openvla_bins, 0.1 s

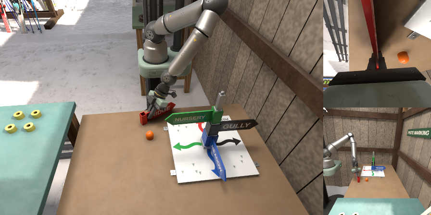R -64 42 978, -44 82 37, 56 57 -60, 7. Base. Camera 740, 1 -73 -69

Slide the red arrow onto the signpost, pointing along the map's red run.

128 128 128 128 128 128 0 128 128 128
